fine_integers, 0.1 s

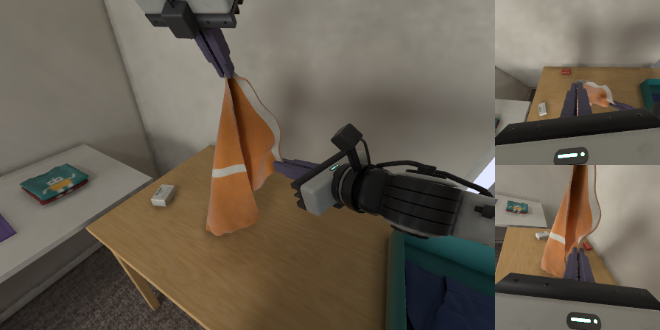R 531 39 1089, 68 63 -38, 72 -67 18, 3. L 560 168 1278, 70 -6 -72, -10 -100 -1, 4. Base. Head 14 36. Camera 155 22 1354, 79 20 -58, 25 -97 0
53134,3864,108896,-21210,-10840,-15341,339,55952,16844,127772,28779,-1427,11731,393,0,0,0,2485,6212

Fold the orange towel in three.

52661,2025,110333,-21104,-11756,-14869,358,55316,16327,128037,28263,-3061,11466,410,-1,-1,0,2469,6204
